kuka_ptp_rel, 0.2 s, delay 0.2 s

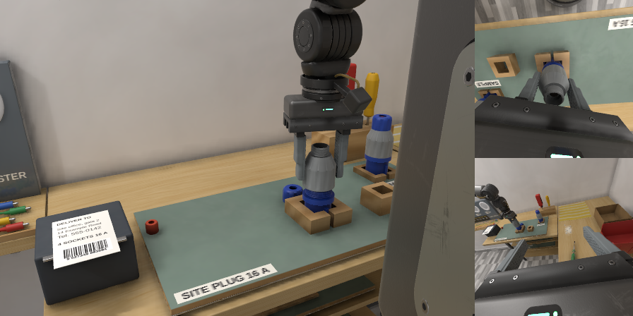R joints 99 129 -79 130 -37 31 -93, 320 -503 382, 82 47 -34, 49 -87 -1, 110. L joints 95 7 -110 74 -72 10 163, 585 95 103, 0 0 -100, -9 100 0, 51. Torso joints 747. Camera 21 225 355, 93 0 -37, -1 -100 -3

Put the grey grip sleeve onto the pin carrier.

R: PTP_REL {A1 -0.08, A2 -0.22, A3 0.30, A4 -0.01, A5 -0.08, A6 -0.08, A7 0.28}
L: PTP_REL {A1 2.60, A2 -0.92, A3 -5.50, A4 1.26, A5 4.80, A6 3.39, A7 -21.13}
L: GRIP(45.5)
SET_torso({t1 -1.4})
